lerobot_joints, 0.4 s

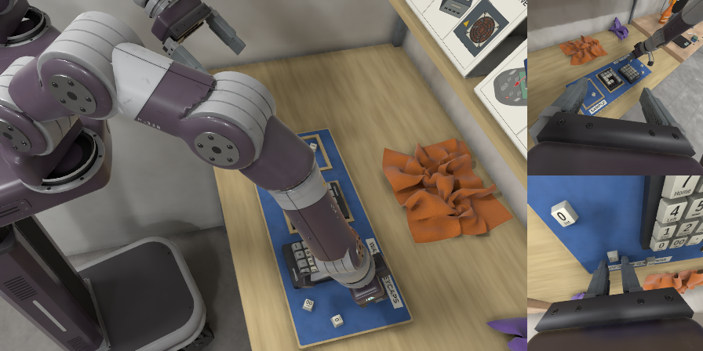R joints 45 52 40 61 -100 -14 73, 473 -521 887, 45 -10 -88, 24 97 1, 24. L joints -32 9 23 130 142 43 13, 369 -110 1161, 41 -74 -53, -87 -49 1, 94. Torso joints 832. Base. Camera 126 -725 1678, 29 54 -79, 88 -47 0
{"right_j1.pos": 44.7, "right_j2.pos": 52.3, "right_j3.pos": 39.8, "right_j4.pos": 61.0, "right_j5.pos": -100.1, "right_j6.pos": -14.4, "right_j7.pos": 72.6, "right_grip.pos": 26, "left_j1.pos": -31.5, "left_j2.pos": 8.8, "left_j3.pos": 23.1, "left_j4.pos": 130.5, "left_j5.pos": 142.5, "left_j6.pos": 43.0, "left_j7.pos": 13.1, "left_grip.pos": 100, "t1.pos": 831.7, "forward.pos": 0.0, "left.pos": 0.0, "turn_left.pos": 0.0}

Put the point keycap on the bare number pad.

{"right_j1.pos": 44.8, "right_j2.pos": 52.8, "right_j3.pos": 39.5, "right_j4.pos": 60.8, "right_j5.pos": -100.2, "right_j6.pos": -14.4, "right_j7.pos": 72.6, "right_grip.pos": 26, "left_j1.pos": -31.5, "left_j2.pos": 8.8, "left_j3.pos": 23.1, "left_j4.pos": 130.5, "left_j5.pos": 142.5, "left_j6.pos": 43.0, "left_j7.pos": 13.1, "left_grip.pos": 100, "t1.pos": 831.7, "forward.pos": -0.1, "left.pos": 0.0, "turn_left.pos": 0.0}
